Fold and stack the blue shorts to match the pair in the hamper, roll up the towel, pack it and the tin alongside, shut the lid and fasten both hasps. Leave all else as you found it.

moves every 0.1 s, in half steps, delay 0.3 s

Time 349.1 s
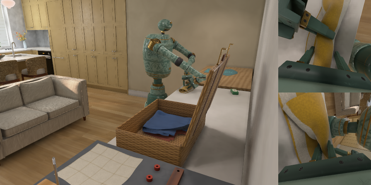C517 R621645772439562549446422530017e594572748 L629647781500592461414519547056e655574866

L500502500502500501490
L500502500
L500502500499500502490
L500500500500500503500
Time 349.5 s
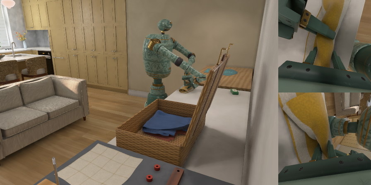C517 R621645772439562549446422530017e594572748 L629647781499592462414519547037e655574866

L502502501502500501497
hold
hold
hold
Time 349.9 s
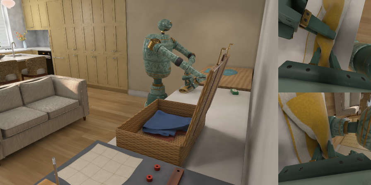C517 R621645772439562549446422530018e594572748 L629647781498593462414517547026e655574866

R500498500500500500505 L499500502500500500497
R500496500500500500512 L500500500502498501495
R498494499
R498494499500500500507e492504494 L500500500502500501495
R498494499e490506493
